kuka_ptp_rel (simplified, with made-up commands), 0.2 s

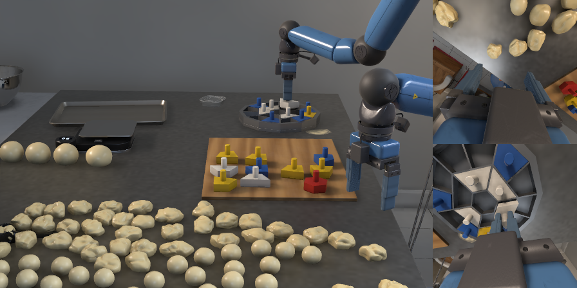R joints 76 22 78 0 -100 -44, 199 -689 75, 0 0 -100, -54 -84 0, 14. L joints -4 27 79 0 -105 4, 591 178 122, 0 0 -100, 0 -100 0, 94. Torso joints 721. Base. Camera 1429 1077 644, -45 -83 -33, -88 47 0

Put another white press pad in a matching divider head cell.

R: PTP_REL {A1 0.01, A2 0.08, A3 -0.19, A4 -0.01, A5 0.11, A6 -0.01}
R: GRIP(6.6)
